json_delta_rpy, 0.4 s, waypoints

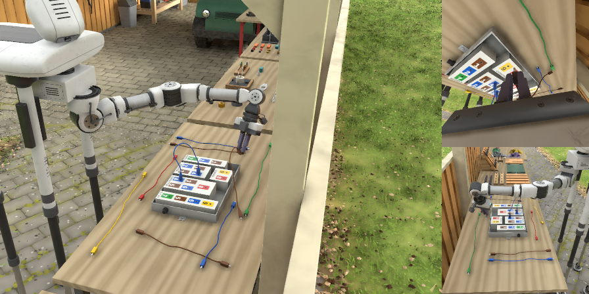R 814 215 157, -16 -38 -91, 93 -38 0, 12. Base. Camera 1152 -1315 1026, -24 84 -48, 96 28 2

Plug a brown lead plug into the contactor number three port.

{"arm": {"position": {"x": -117.8, "y": -117.3, "z": -29.1}, "rotation": {"roll": -21.9, "pitch": 8.8, "yaw": -19.5}, "grip": 0.00}, "base": {"forward": 0.0, "left": 0.1, "turn_left": 0.0}}
